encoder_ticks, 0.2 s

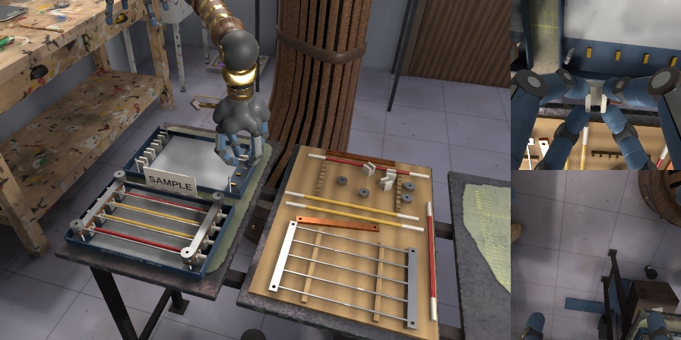R joints 84 65 -101 133 64 -100 -41, 462 -353 236, 0 0 -100, 0 100 0, 195, tips 0 -110 179, 109 0 179, 0 109 179, -109 0 179. L joints -38 66 107 104 -62 -81 12, 581 401 102, -1 0 -100, -9 -100 0, 26, tips 0 23 177, 23 0 177, 1 -22 177, -22 1 177. Torso joints 490. Camera 1049 1027 730, -48 -59 -65, -77 63 -1
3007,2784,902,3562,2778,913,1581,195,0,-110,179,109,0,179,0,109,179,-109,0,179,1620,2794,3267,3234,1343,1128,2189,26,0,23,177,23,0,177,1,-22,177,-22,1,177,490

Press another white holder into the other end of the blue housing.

3007,2784,902,3562,2778,913,1582,195,0,-110,179,109,0,179,0,109,179,-109,0,179,1616,2791,3253,3207,1342,1126,2171,11,0,4,166,-6,0,158,-2,7,158,7,1,159,490
